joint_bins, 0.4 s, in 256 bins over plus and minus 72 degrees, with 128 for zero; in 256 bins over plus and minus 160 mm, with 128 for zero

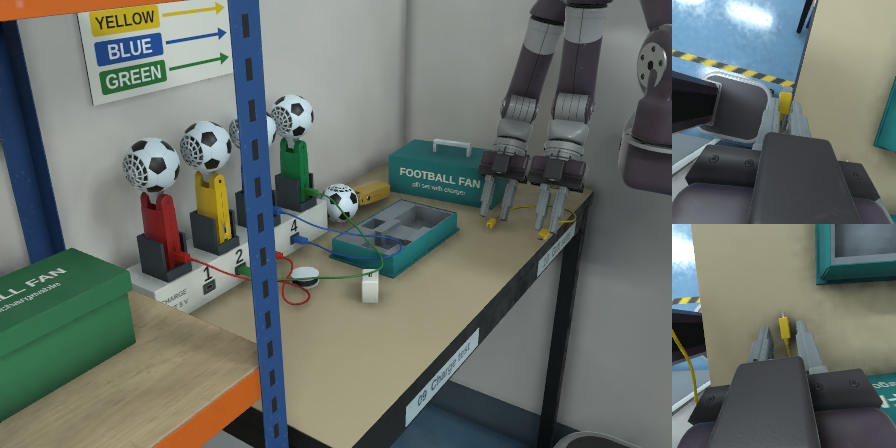R joints -14 39 51 79 -101 -30 22, 390 7 26, -4 49 -87, 99 11 2, 32. L joints -45 33 43 103 142 -31 -2, 254 95 63, -5 50 -86, 100 9 -1, 15. Torso joints 784. Base. Camera -77 1184 553, 55 -73 -41, -81 -59 -2

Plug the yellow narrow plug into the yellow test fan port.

128 130 129 126 129 128 127 86 128 128 128 128 128 128 128 0 128 128 128 128
